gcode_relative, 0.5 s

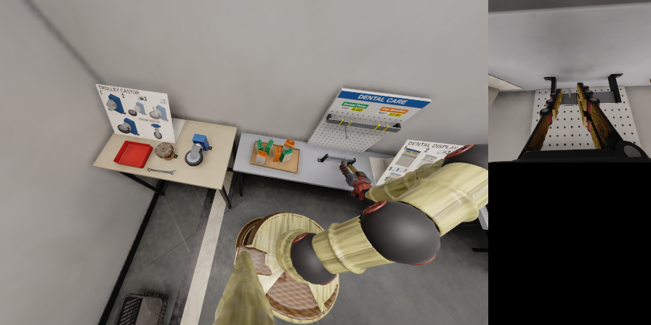R 547 -308 61, 82 2 -57, -2 100 0, 34. Base. Camera 37 199 940, 42 9 -90, 21 -98 0

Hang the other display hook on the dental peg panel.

G91 G1 X-0.4 Y0.0 Z0.0 A0.0 B0.0 C0.0 S0.0
